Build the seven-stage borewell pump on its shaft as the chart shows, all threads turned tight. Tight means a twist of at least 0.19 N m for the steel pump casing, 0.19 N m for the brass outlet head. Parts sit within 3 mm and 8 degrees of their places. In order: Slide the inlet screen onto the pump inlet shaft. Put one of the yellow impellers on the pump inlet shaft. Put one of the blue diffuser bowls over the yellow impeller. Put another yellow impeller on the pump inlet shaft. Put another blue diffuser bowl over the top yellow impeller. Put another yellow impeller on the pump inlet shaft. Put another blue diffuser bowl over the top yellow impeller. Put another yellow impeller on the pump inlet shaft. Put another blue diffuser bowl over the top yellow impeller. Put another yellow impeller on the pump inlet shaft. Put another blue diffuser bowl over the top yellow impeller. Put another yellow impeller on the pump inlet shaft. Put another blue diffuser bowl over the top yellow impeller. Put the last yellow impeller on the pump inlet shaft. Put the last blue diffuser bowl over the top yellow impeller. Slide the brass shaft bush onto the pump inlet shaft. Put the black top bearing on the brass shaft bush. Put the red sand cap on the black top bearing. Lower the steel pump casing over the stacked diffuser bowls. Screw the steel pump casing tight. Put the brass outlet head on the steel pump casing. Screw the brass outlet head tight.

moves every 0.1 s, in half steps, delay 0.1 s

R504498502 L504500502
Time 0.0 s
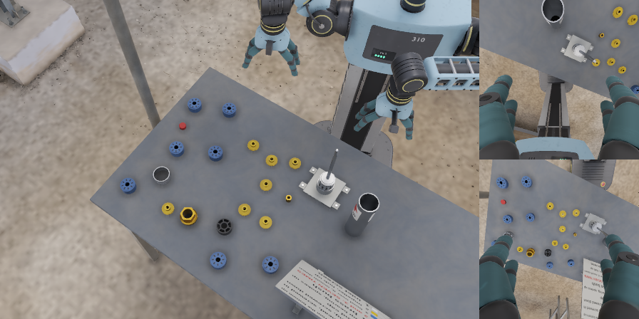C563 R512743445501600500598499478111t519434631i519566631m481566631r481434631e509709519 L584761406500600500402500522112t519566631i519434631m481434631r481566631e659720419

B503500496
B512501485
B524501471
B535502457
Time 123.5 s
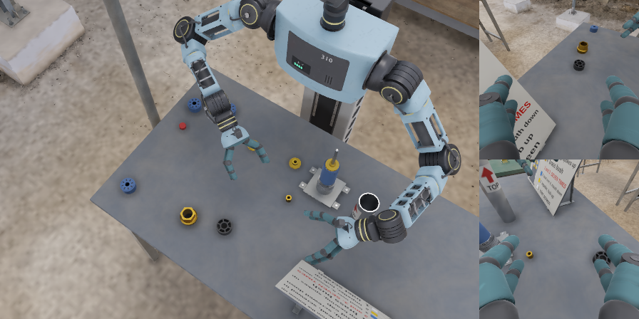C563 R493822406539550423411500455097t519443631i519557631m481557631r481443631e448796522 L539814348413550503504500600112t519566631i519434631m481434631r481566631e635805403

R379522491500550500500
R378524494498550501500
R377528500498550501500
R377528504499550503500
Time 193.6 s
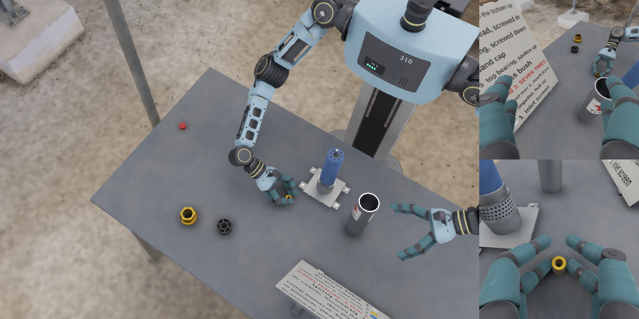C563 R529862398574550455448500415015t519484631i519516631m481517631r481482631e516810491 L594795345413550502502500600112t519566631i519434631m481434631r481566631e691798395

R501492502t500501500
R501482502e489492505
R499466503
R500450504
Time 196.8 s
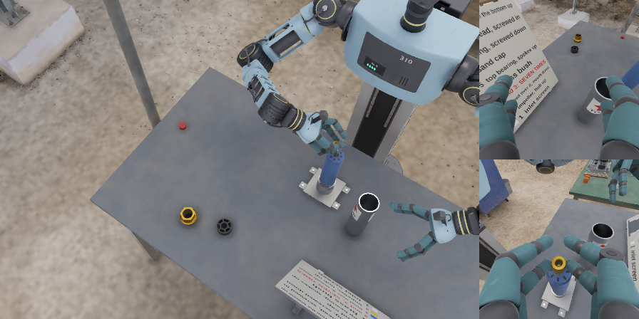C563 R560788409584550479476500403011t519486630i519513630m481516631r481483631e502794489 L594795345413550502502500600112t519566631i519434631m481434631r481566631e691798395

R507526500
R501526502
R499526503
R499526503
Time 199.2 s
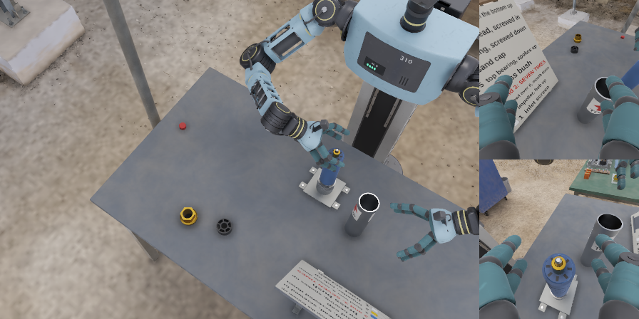C563 R561799409584550479476500403094t519444632i519555632m481555632r481446632e504798492 L594795345413550502502500600112t519566631i519434631m481434631r481566631e691798395

R498498504
R492496505
R471494511r500499500
R444490516
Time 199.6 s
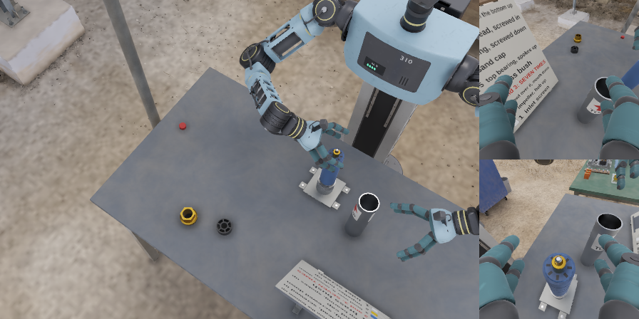C563 R560798409584550479476500403097t519443631i519557631m481557631r481444631e504798492 L594795345413550502502500600112t519566631i519434631m481434631r481566631e691798395

R417494519500504500500
R400502514500510500500
R395518498500522500500
R398538481500534500500
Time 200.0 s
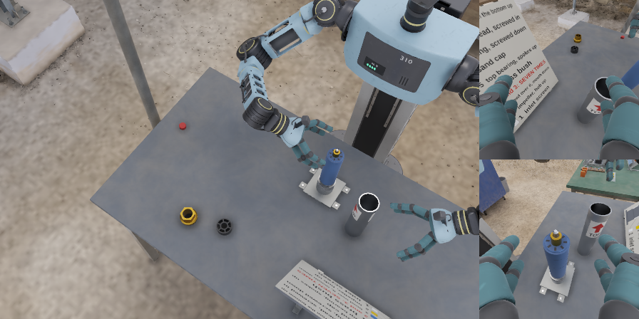C563 R546798411583550476472500404098t519443631i519557631m481557631r481443631e502796496 L594795345413550502502500600112t519566631i519434631m481434631r481566631e691798395

R405554465500542500500
R409560461501546502500
R411564457501548502500
R411562457499550503500
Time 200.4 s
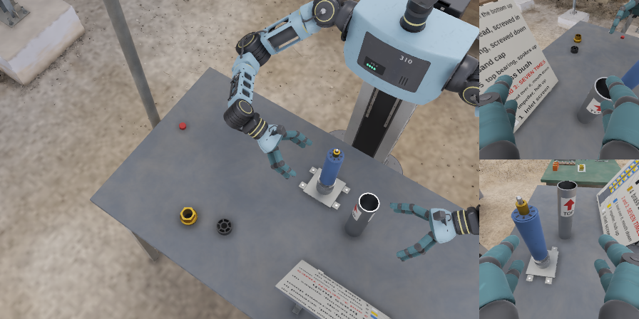C563 R529807405575550457450501413098t519443631i519557631m481557631r481443631e501796502 L594795345413550502502500600112t519566631i519434631m481434631r481566631e691798395

R413562456498550501500
R413564456498550501500e505508508
R413564456498550501500e507510500
R413564456501550502500
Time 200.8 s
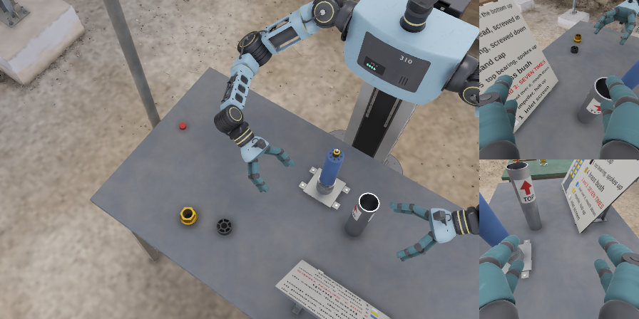C563 R514818397560550437428501431098t519443631i519557631m481557631r481443631e502798504 L594794345413550502502500600112t519566631i519434631m481434631r481566631e691798395

R413562456501550502500
R415562455501550502500
R417560455498550501500
R421558457498550501500
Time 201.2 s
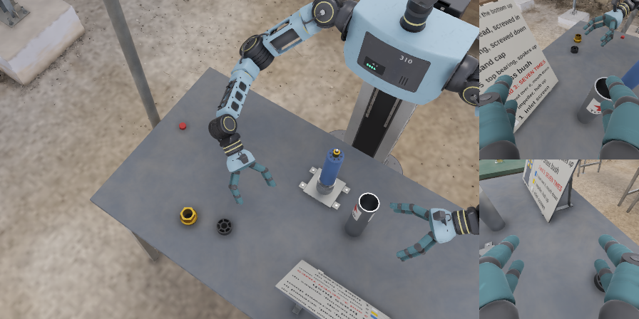C563 R498829388540550423411501454098t519443631i519557631m481557631r481443631e504800503 L594795345413550502502500600112t519566631i519434631m481434631r481566631e691798395

R428556460499550503500
R432552463499550503500
R441548466499550503500
R449542471498550501500
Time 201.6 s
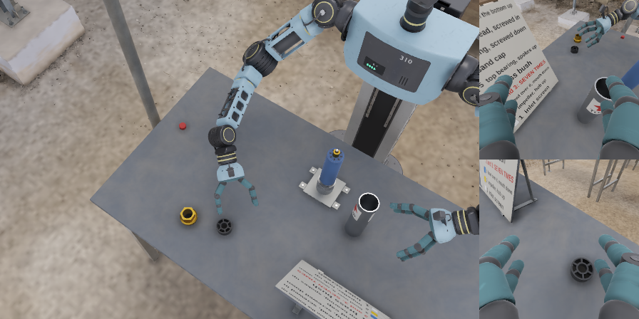C563 R486838382519550416402501478098t519443631i519557631m481557631r481443631e507803498 L594795345414550502502500600112t519566631i519434631m481434631r481566631e691798395

R458540475500550500500
R463540476500548500500
R473544477498540501500
R482546476498528501500
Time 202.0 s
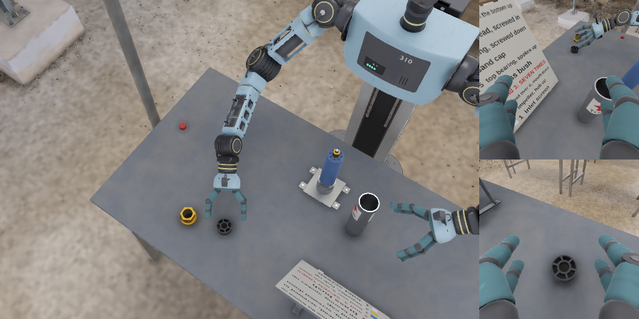C563 R476846377492551414400501510098t519443631i519557631m481557631r481443631e509805495 L594795345414550502502500600112t519566631i519434631m481434631r481566631e691798395

R491540482498516501500
R498524489
R501510497
hold
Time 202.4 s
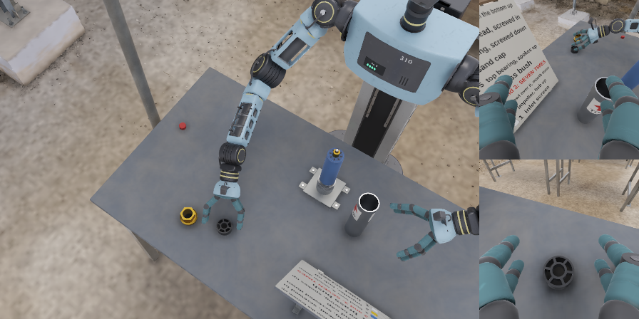C563 R474853374484550415402501519098t519443631i519557631m481557631r481443631e513807489 L594795345413550502502500600112t519566631i519434631m481434631r481566631e691798395

hold
hold
R501514502t500511500i500489500m500489500r500512500e499496491
R502528499e502496485
R502536499t500511500i500489500m500489500r500511500
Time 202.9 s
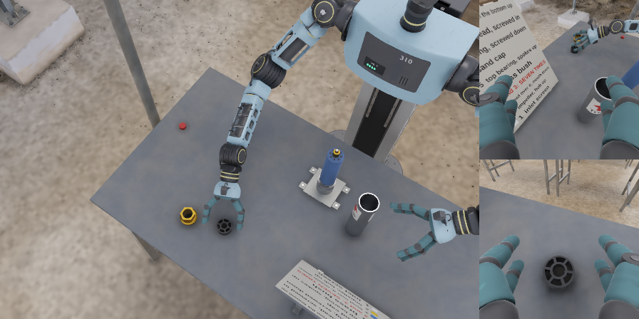C563 R474853373484550415402500519095t519445632i519556631m481556631r481444631e513807489 L594795345413550502502500600112t519566631i519434631m481434631r481566631e691798395

R503534501t500510500i500489500m500490500r500511500
R502530503t500511500i500489500m500489500r500511500
R502524503501502502500t500511500i500489500m500489500r500511500
Rt500510500i500489500m500489500r500511500
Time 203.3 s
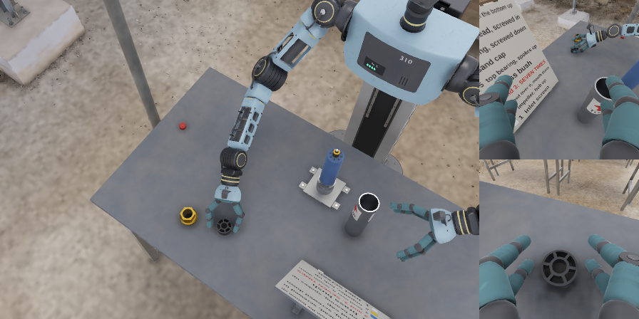C563 R474860373484550415402500519067t519459632i519542631m481543632r481458631e514807486 L594795345413550502502500600112t519566631i519434631m481434631r481566631e691798395

Rt500502500i500497500m500497500r500503500
R501500502500500500500t500502499i500496499m500496499r500504499
Rt500502499
Rt500504499i500496499m500496499r500504499
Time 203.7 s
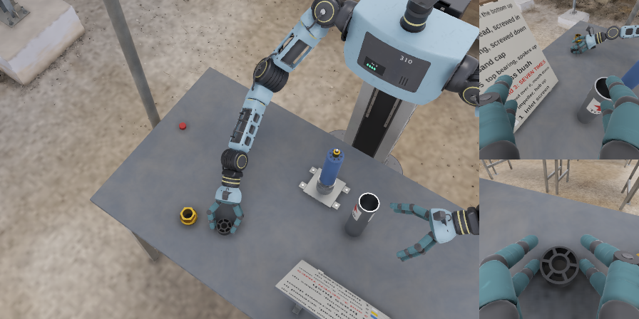C563 R474861373483550415402500520052t519466631i519534631m481535631r481466631e515807485 L594795345413550502502500600112t519566631i519434631m481434631r481566631e691798395

R499496503i500497500
R500490504t500502500i500497500m500497500r500504500
R502480503m500497500
R502464503i500499500r500503500
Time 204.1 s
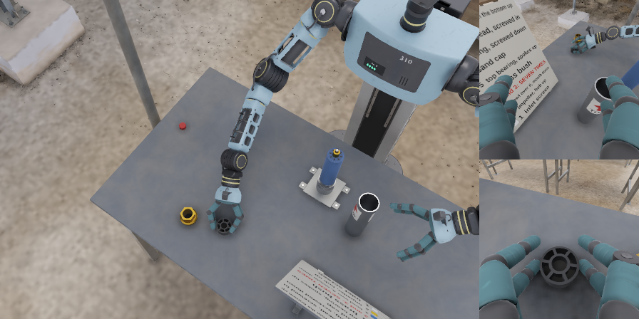C563 R474861373483550415402500520044t519470631i519531631m481533631r481468631e515807485 L594795345413550502502500600112t519566631i519434631m481434631r481566631e691798395

R508446505500496500500t500499500i500501500r500502500
R525428517500488500500
R545416531500476500500m500496500
R563408543500468500500e460478575
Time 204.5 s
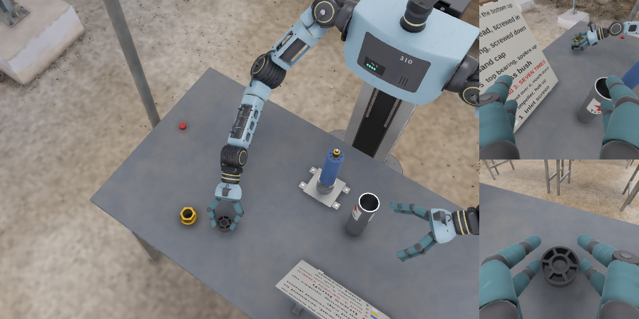C563 R475853374485550415402500518044t519470631i519530631m481533631r481468631e512807490 L594795345413550502502500600112t519566631i519434631m481434631r481566631e691798395

R576406549499460498500m500495500r500503500
R584406554499456498500
R586404554499454498500m500495500r500504500
R585404553500454500500m500495500r500505500
